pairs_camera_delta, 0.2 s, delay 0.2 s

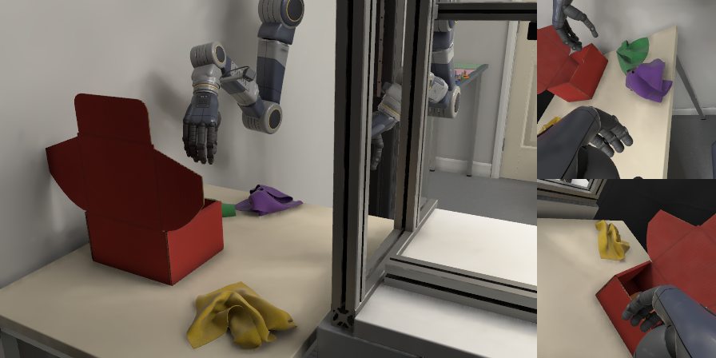R -135 -60 1270, 2 94 35, -8 35 -93, 54, tips 15 12 124, 21 81 125, 4 82 125, -13 81 122, -28 83 109. L 229 -33 1321, 3 94 34, 99 -8 12, 39, tips 15 -20 124, 21 -74 125, 4 -74 125, -12 -74 122, -27 -76 110. Base. Camera 549, -3 -94 -34

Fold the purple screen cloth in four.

R: position x=+31 y=-15 z=+61 rotation rx=+1.2 ry=-8.2 rz=-3.2 grip=-5 thumb thumb_x=+0 thumb_y=+3 thumb_z=+1 index index_x=+0 index_y=-3 index_z=+0 middle middle_x=+0 middle_y=-3 middle_z=+0 ring ring_x=+0 ring_y=-4 ring_z=+0 little little_x=+0 little_y=-4 little_z=+0 | L: position x=-29 y=-3 z=+15 rotation rx=+0.2 ry=+1.5 rz=+0.6 grip=-4 thumb thumb_x=+0 thumb_y=-2 thumb_z=+0 index index_x=+0 index_y=+2 index_z=+0 middle middle_x=+0 middle_y=+1 middle_z=+0 ring ring_x=+0 ring_y=+1 ring_z=+0 little little_x=+0 little_y=+1 little_z=+0 | base forward=+0 left=+0 turn_left=+0.0
